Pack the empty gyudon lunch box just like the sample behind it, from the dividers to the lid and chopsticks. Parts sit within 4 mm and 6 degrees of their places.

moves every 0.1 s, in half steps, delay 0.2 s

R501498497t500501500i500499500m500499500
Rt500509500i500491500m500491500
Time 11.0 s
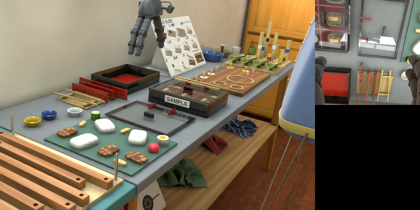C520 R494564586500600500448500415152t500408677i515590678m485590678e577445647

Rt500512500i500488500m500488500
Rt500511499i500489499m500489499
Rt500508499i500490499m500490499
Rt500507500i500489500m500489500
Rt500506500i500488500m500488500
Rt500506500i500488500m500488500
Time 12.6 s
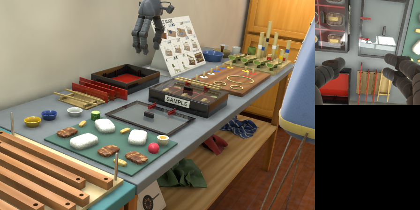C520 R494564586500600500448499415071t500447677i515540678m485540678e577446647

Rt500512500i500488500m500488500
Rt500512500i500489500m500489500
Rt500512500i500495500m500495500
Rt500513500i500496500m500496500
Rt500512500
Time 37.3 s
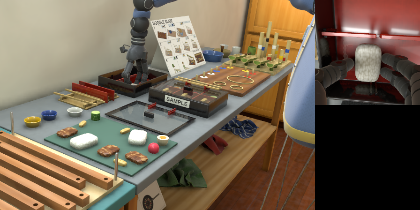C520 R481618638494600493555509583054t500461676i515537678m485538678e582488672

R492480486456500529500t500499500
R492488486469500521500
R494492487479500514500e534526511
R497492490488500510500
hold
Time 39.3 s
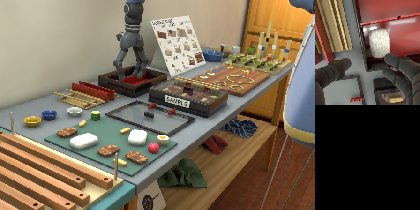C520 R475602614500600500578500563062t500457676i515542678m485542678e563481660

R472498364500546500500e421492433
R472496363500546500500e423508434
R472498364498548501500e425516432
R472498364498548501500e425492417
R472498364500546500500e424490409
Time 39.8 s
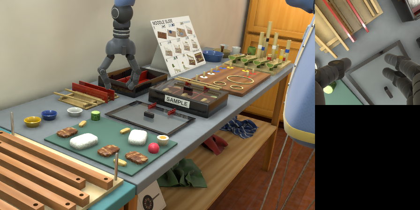C520 R468602583500600500596500530062t500457676i515542678m485542678e546479645

R472496364500546500500e430506414
R472498364500548500500e433524417
R471496367499548502500e437512408
R472498364501546502500e439494395
R472498364501546502500e442500392
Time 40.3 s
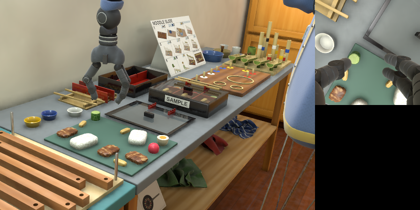C520 R460602548501600500599499487062t500457676i515542678m485542678e527479622

R472498364500546500500e445518395
R473504368498546501500e450530398
R473510377499544502500e459508391
R481522410501532502500e471504413
R491526444501518502500e481516447
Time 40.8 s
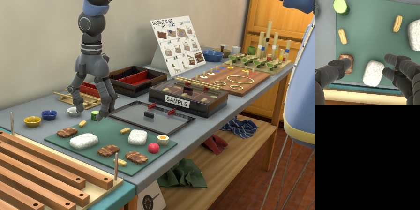C520 R452602513501600500585500447062t500457676i515542678m485542678e512481594

R498520478e491520484
R501508496498502501500
R501498502
hold
R502500499
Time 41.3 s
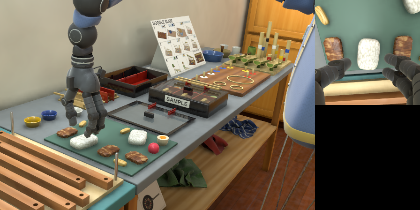C520 R449607500500600500575500434062t500457676i515542678m485542678e508482581

R506520500500502500500
R511538503500504500500t500504500i500496500m500496500
R511548501501504502500t500505500i500495500m500495500
R504544501i500495500m500495500
R503528497t500505500i500495500m500495500
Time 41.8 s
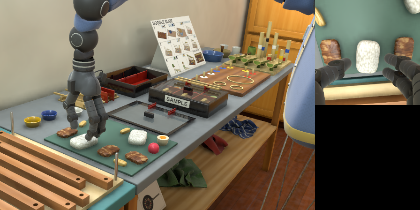C520 R450611500500600500574500433061t500457676i515541678m485541678e508485582

R501508498500500500500t500505500i500495500m500495500
R501496498t500505500i500495500m500495500
Rt500501500i500499500m500499500
Rt500503499i500498499m500497499
Rt500504499i500497499
Rt500505499i500496499m500496499
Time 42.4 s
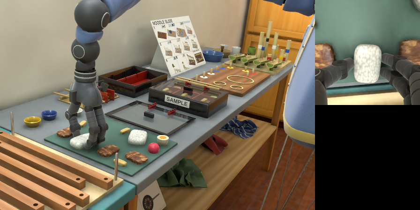C520 R451618501500600500574500432048t500464677i515535678m485535678e507490583

Rt500505499
R501494498
R501474498
R503448503500502500500
R511422530500508500500e517454531
R519414561500516500500e530448560
R527436594500524500500e540462590
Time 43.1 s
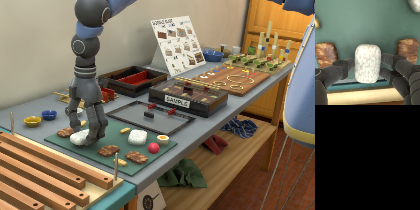C520 R451613501500600500573500432046t500465676i515534678m485534678e508487584

R536470619499530498500e545490608
R537492631499532498500e551502614
R537498631499532498500e556502611
R538498628501532498500
R538496626502532499500e561486591
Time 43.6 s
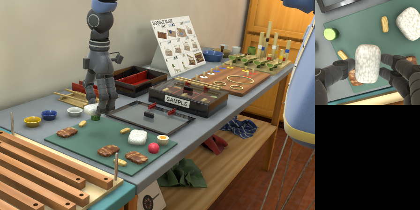C520 R458600526499600499557500418045t500466676i515533678m485533678e519478608

R538496626502534499500e568470585
R538496628502534499500e572480586
R538498628501532498500e572500586
R537496631499532498500i500497500m500497500e576508585
R536496629500532500500e579508582
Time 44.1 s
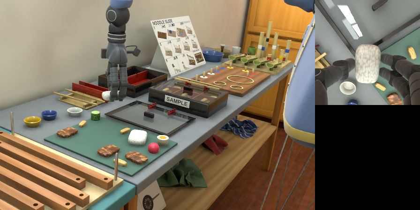C520 R468600560499600500530500405045t500466676i515533678m485533678e536474633

R538498628502532499500t500504500e580512577
R538496626502532499500m500497499e580512571
R538496626502534499500t500504499i500497499m500496499e581512565
R538496628502534499500t500505499i500496499e581512560
R538496628502532499500e582514556
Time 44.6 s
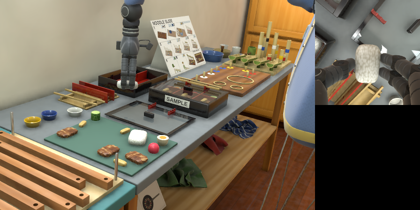C520 R477600594500600499502499400044t500466677i515533678m485533678e558476654

R536496629502532499500e581516552
R536496629502532499500e577514545
R538496628502532499500e574514539
R538496626502534499500e570516536
R537500625502532499500e565518532
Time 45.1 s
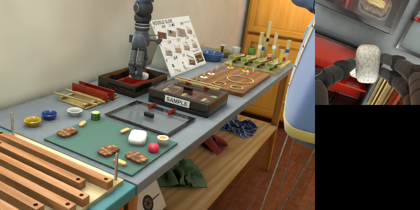C520 R487600629500600500472500404043t500467676i515532678m485532678e580478669

R533504617502530499500e555520526
R527512590502522499500e538520518
R518518555502514499500e520518511
R508514523e503512503
R501504504502502499500
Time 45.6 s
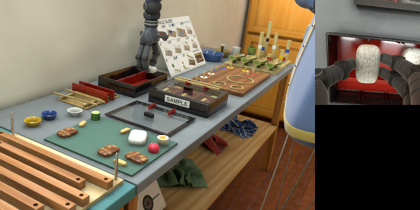C520 R496602659500600499447500415042t500467676i515532678m485532678e597482677

hold
hold
R501516496
R501536496
R499552498
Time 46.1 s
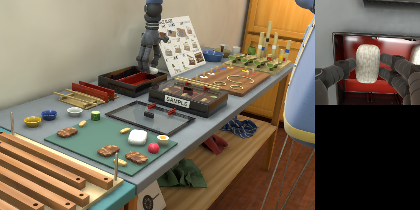C520 R497605663501600500445500416042t500467676i515532678m485532678e598483677

R498550499t500503500
R501540496t500501500i500499500m500499500
R501524496t500499500i500501500m500501500
R501510498t500498500i500503500m500503500
R502500499502500501500t500497500i500504500m500504500e493502498
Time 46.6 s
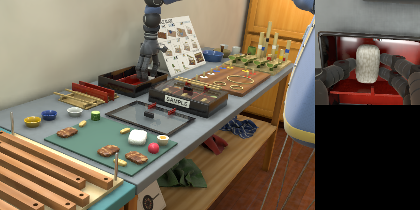C520 R497616663501600500445501416042t500467677i515532678m485532678e595489677

R499492498511500495500t500496500i500505500m500505500e469484486
R499488498523500487500t500494500i500505500m500506500e439484474
R501484498537500477500i500504500m500504500e403490457
R505480503548502470500e376484437
R505480505550500469500t500498500e363466418
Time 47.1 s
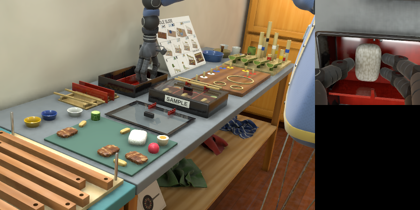C520 R497617663505600507445509417053t500462677i515537678m485538678e589488675

R508480508544500471500i500501500e369458410
R509484510535500478500e394464420
R508488508525500485500e425482440
R507492504514500492500e457494464
R504494501e479500483
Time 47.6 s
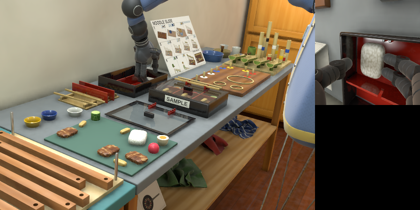C520 R499613666527587542452550428059t500459677i515540678m485540678e561479657

R502496499
hold
hold
R495484489
R487466477e486478481
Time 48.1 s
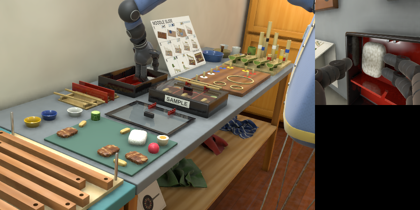C520 R500613667530583547454556431059t500459677i515540678m485540678e555477653

R487454475486500508500e521454500
R493454483468500519500e581456546
R501462498456500527500e630480584
R505472503452500530500e645506592
R503480495452498530500t500498500i500502500m500502500e637522582
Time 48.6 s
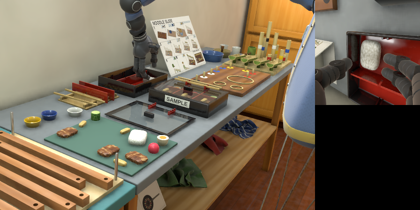C520 R497606663525589539451546426059t500458677i515540678m485540678e562469654

R501484460457486525500e618544571
R499484423466470518500e583552551
R496488391480458510500e529530521
R495496371491452505500e484502494
R494498360496448501500e455492479
